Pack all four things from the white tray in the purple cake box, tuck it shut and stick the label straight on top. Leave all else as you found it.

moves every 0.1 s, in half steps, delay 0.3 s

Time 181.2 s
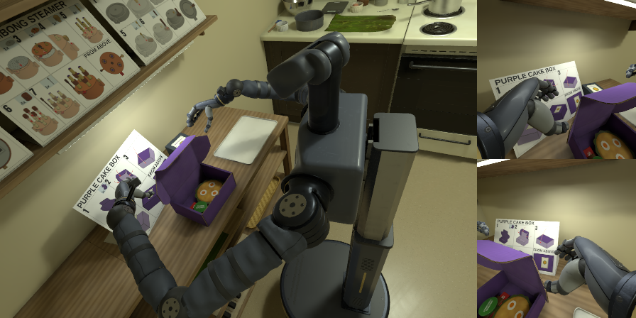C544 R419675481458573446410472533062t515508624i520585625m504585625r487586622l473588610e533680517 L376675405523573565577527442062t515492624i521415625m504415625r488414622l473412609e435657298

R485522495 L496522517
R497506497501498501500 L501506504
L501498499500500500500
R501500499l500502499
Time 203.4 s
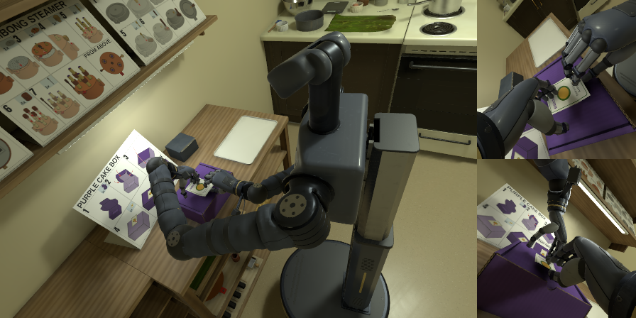C544 R427710426433564538445423532015t515532624i521561626m504561625r488562622l472564610e530723451 L406711429493599487458485410065t515493625i521412625m504414625r488413622l473411609e428665343

R506498497 Li500498501m501493502
R506492497
R506488497
R503490497 Li500499500
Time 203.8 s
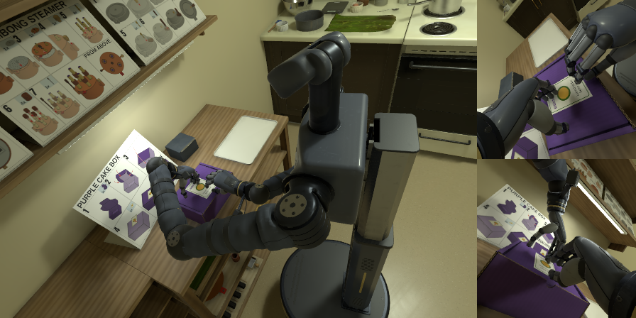C544 R428710425433564538445423532014t515532624i521561626m504561625r488562622l472564610e532723450 L406711429493599487458485410065t515493625i521412625m504414625r488413622l473411609e428665343

hold
Lm501492501
hold
Li500500499
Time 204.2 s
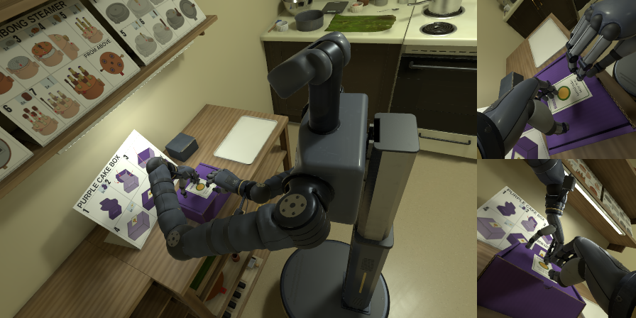C544 R430707424433564538445423532014t515532624i521561626m504561625r488562622l472564610e532723449 L406711429493599487458486410065t515493625i521412626m504414625r488413622l473411609e428665343

hold
R497502503
R496502504
Li500501501
Lm500491502
R499502501
Lm500490501
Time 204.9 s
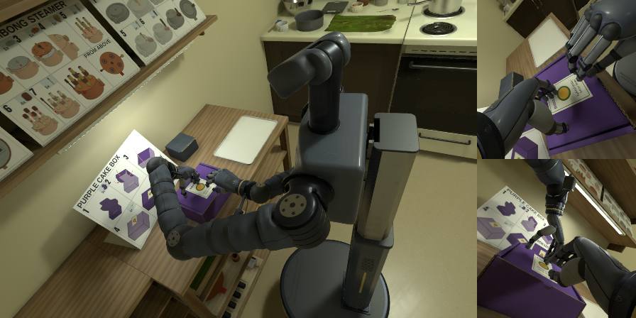C544 R429708424433564538445423532014t515532624i521561626m504561625r488562622l472564610e532723450 L406711429493599487458485410065t515493625i521412625m504414625r488413622l473411609e428665343

R506492503t500492500i500509499m500509500r500509500l500508500 L499514499
R520474504t500485500i500516499m500515500r500512500l501512500e505502506 L496508501i500502500
R534464526i500515500m500514501l500512500e517502522 L503506497
R547466560r500509500l500509499e536498548 L516508491
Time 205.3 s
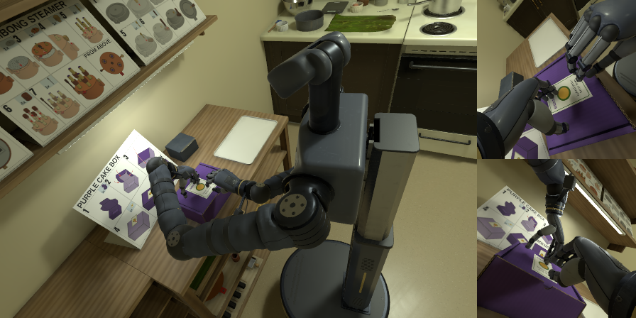C544 R429707424433564538445423532014t515532624i521561626m504561625r488562622l472564610e532723450 L406711429493599487458486410065t515493625i521412626m504414625r488413622l473411609e428665343

R550474593500502500500m500503500e551492573 L532508482
R543484612500504500500e556484587 L543510476i500499500
R533492622500510500500l500501500e550478584 L548510472m502497501
R522496624500518500500e539476572 L547510471m502499501
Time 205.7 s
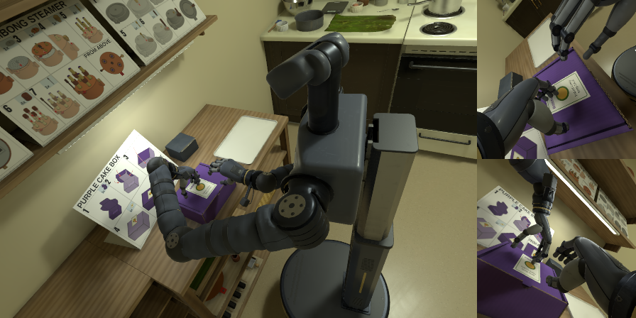C544 R437701432434564538444423532044t515518624i521577625m504576626r488575622l472578609e536723455 L407711427493599487458485410067t515493625i521414626m503409625r488413622l473411609e427665342

R515500614500522500500e527478554 L542510472m502501501
R510500594500520500500e520484539 L539510478m501503501
R506500563503514500500e510490523 L536510494m501504501
R502500528503508500500e504496507 L530510518m501503501
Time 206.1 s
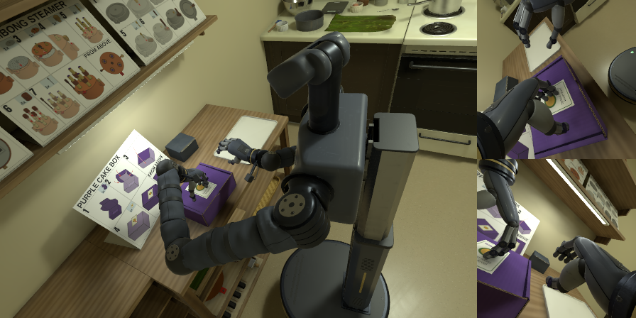C544 R444699459437564544447423537045t515517624i521577626m504577625r487577622l472580609e546719472 L417711422492599487458485410068t515493625i521413626m504407625r488413622l473411609e428667334

L510508534496502498500m501502501
L477506537
L450504538m500495501
L436504537
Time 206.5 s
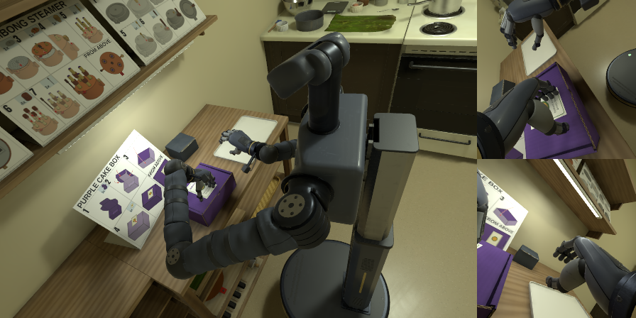C544 R445699470441564549451423541045t515517624i521577626m504577625r487577622l472580609e549716478 L423712423492599486458484411064t515493625i521413626m504416625r488413622l473411609e428668332

L433504537m499495501e498480557
L435504533m499495501
L441504516m498494501
L451506485
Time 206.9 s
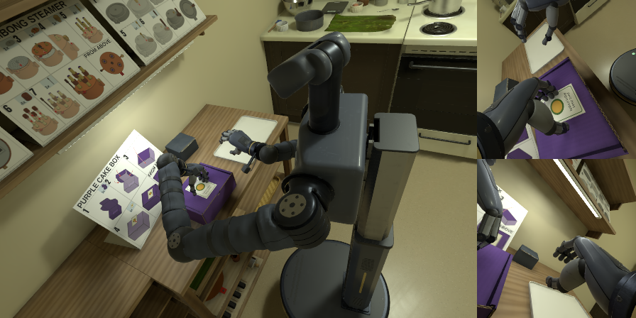C544 R445699470441564549451423541045t515517624i521577626m504577625r487577622l472580609e549717478 L414711431493599486457484411064t515493625i521413626m506415625r488413622l473411609e428667342

L461508460
R499500499 L467508446m498499500
L490510447m499502500
L522512453m499504500
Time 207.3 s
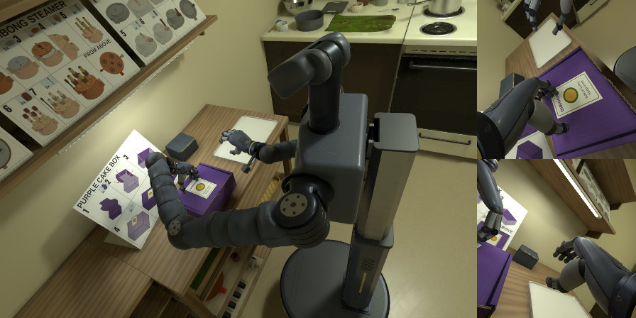C544 R445699470441564549451423541045t515517624i521577626m504577625r487577622l472580609e549717478 L403710432493599486457484411067t515493625i521413626m505409626r488413622l473411609e428663349

L550510460m500505501
L563510459m501504501e504508439
L564510460m502503501
L558510463
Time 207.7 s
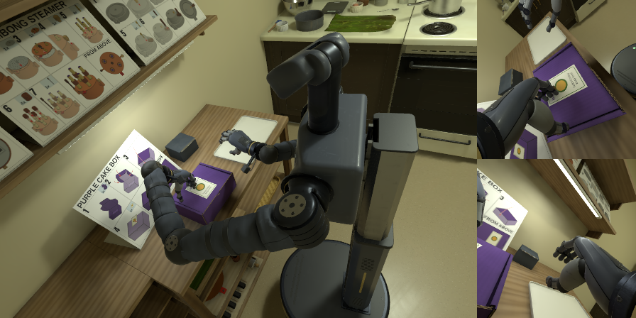C544 R445699470441564549451423541045t515517624i521577626m504577625r487577622l472580609e549717478 L404711423492599487458485411067t515493625i521413626m502410625r488413622l473411609e427665340

L544496468
L521474475m501499501
L494456467m501499500
L476450444m500499500
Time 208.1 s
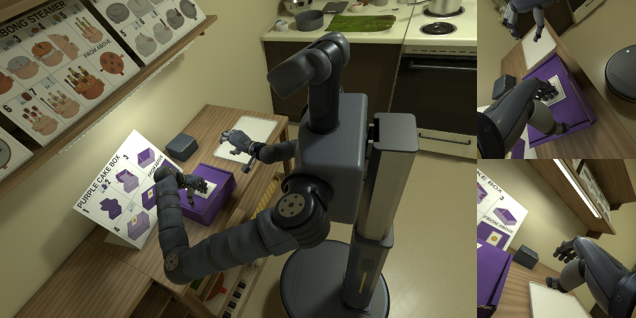C544 R445699470441564549451423541045t515517624i521577626m504577625r487577622l472580609e549716478 L416712415492599486458484411064t515493625i521413625m504415625r488413622l473411609e428667328

L464454419m500499499
L459458408
L460464412
L468472429e511476452
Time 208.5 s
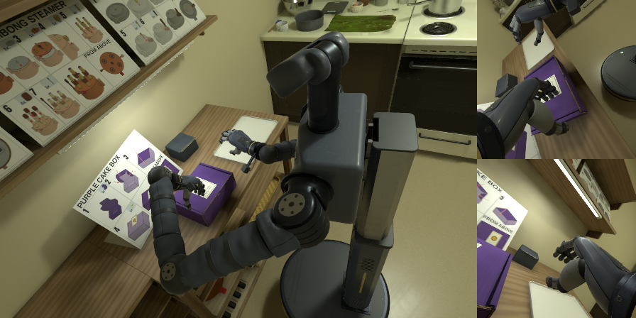C544 R445699470441564549451423541045t515517624i521577626m504577625r487577622l472580609e549716478 L414703406492599485458483411065t515493625i521413626m504414626r488413622l473411609e429664320

L478482455
L491492481
hold
L500500500
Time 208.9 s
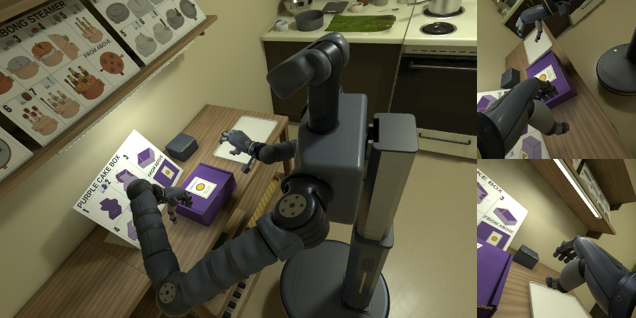C544 R445699470441564549451423541045t515517624i521577626m504577625r487577622l472580609e549716478 L407696389493599485458484411065t515493625i521413626m504413625r488413622l473411609e431659308

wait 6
R501500499
hold
R501500499
hold
hold
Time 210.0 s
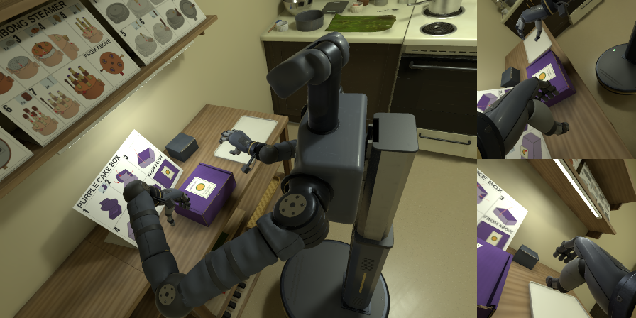C544 R445699470441564549451423541045t515517624i521577626m504577625r487577622l472580609e549717478 L406695388493599485458483411065t515493625i521413626m504413625r488413622l473411609e432658306

hold
hold
hold
hold
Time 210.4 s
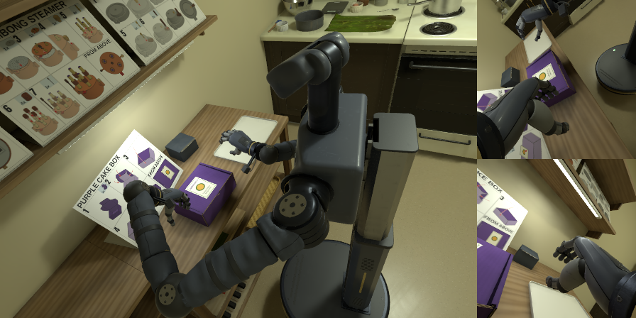C544 R445699469441564549451423541045t515517624i521577626m504577625r487577622l472580609e549717478 L406695388493599485458483411065t515493625i521413626m504413625r488413622l473411609e432658306

hold
hold
hold
hold
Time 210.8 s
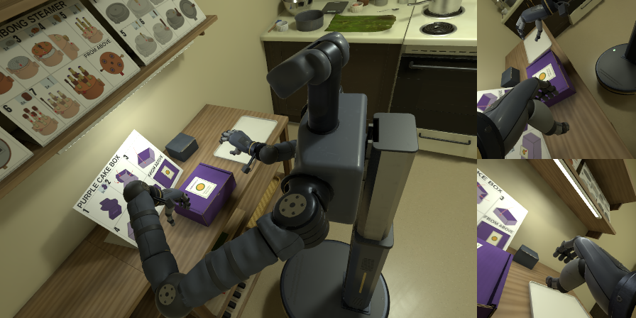C544 R445699469441564549451423541045t515517624i521577626m504577625r487577622l472580609e549717478 L406695388493599485458483411065t515493625i521413626m504413625r488413622l473411609e432658306

done
